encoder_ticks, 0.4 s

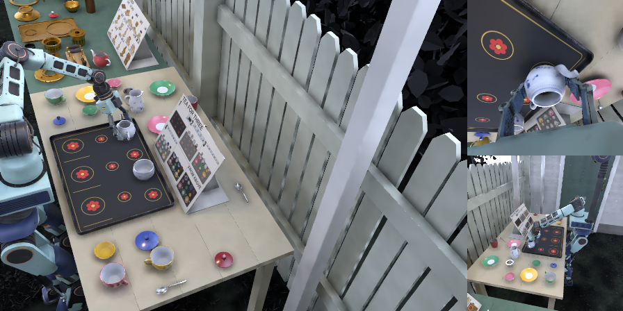R joints -85 75 -54 89 43 43 69, 460 333 44, 29 -29 -91, 71 71 0, 89. Torso joints 401. Base. Camera 127 -1208 1443, 36 61 -70, 90 -44 9
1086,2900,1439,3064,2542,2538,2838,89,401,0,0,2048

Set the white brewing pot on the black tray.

1089,2903,1444,3060,2540,2534,2843,103,401,0,0,2048
